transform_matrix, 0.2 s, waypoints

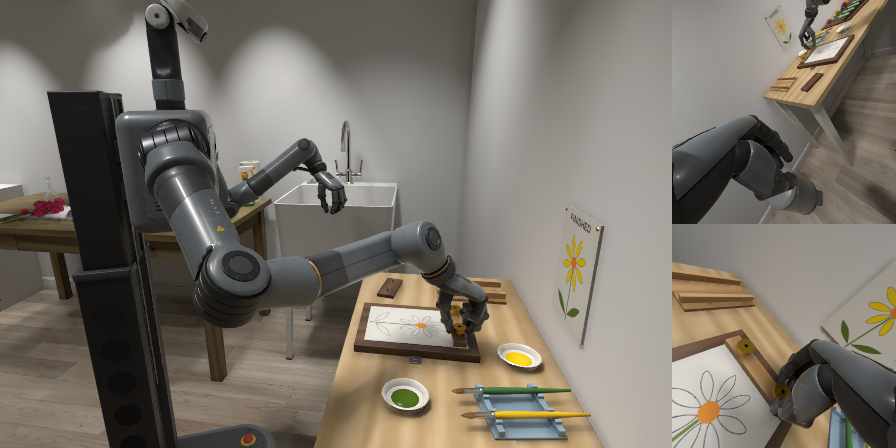R 597 -333 52, -1 1 -100, 100 -9 -1, 20, tips 17 28 123, 25 65 125, 6 64 125, -14 43 57. L 491 362 140, 0 -1 -100, -64 77 -1, 14, tips 16 -31 124, 25 -62 125, 6 -62 125, -14 -62 121. Base. Camera 176 -990 487, 23 93 -28, 97 -24 -2
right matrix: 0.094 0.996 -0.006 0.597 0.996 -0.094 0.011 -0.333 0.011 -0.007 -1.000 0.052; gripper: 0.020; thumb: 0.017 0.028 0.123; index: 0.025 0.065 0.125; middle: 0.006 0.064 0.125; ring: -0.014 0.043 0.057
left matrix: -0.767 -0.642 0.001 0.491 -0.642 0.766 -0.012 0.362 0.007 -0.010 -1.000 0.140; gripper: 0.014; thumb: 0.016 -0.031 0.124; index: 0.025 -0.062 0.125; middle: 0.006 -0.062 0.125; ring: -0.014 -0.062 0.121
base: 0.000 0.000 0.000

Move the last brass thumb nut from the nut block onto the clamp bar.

right matrix: 0.385 0.923 -0.001 0.597 0.923 -0.385 0.010 -0.334 0.009 -0.005 -1.000 0.052; gripper: 0.019; thumb: 0.017 0.027 0.123; index: 0.025 0.065 0.124; middle: 0.006 0.065 0.125
left thumb: 0.016 -0.032 0.124; index: 0.024 -0.062 0.125
base: 0.000 0.000 -0.001
